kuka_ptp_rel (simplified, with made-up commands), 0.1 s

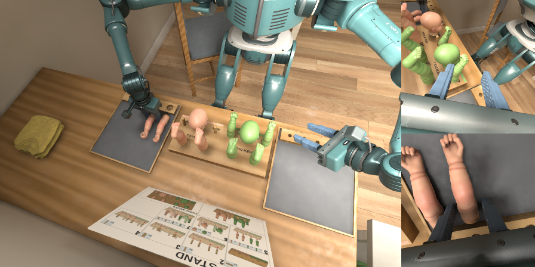R joints 98 59 -116 97 -88 70 -141, 465 -330 30, 0 0 -100, -3 -100 0, 45. L joints 88 43 -86 59 147 -106 -98, 487 211 220, -47 -73 -50, -83 55 -2, 46. Torso joints 326. Base. Camera 803 59 755, -39 -21 -90, -32 95 -8

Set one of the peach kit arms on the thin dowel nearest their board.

R: PTP_REL {A1 -0.08, A2 0.04, A3 -0.02, A4 -0.01, A5 -0.05, A6 -0.09, A7 -0.03}
